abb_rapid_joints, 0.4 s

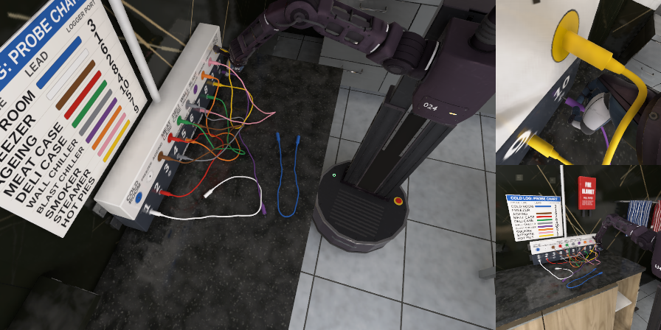R joints 154 63 114 75 -46 26 -44, 118 -727 51, 31 -30 -90, -94 -25 -24, 1, tips 16 29 90, 16 48 91, 5 37 53, -9 36 47, -18 35 43. Torso joints 736. Base. Camera 872 -222 903, -43 -25 -87, -46 89 -3
MoveAbsJ [154.4,63.4,114.1,74.6,-46.3,26.4,-44.2], vmax, fine, tool0;
g_MoveTo 0.9;
Set_thumb [15.7,29.1,89.8];
Set_index [16.0,47.7,91.3];
Set_middle [5.4,37.4,52.9];
Set_ring [-8.9,35.9,46.6];
Set_little [-18.4,34.9,42.8];
Set_torso [736.3];
Set_base [0.0,0.0,0.0];

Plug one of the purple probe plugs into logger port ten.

MoveAbsJ [139.1,60.1,118.5,77.7,-47.0,16.3,-27.0], vmax, fine, tool0;
g_MoveTo 0.0;
Set_thumb [17.2,44.7,81.2];
Set_index [19.0,32.3,80.9];
Set_middle [5.4,37.5,53.0];
Set_ring [-9.1,36.2,46.2];
Set_little [-17.8,34.1,43.0];
Set_base [-0.1,0.0,0.0];
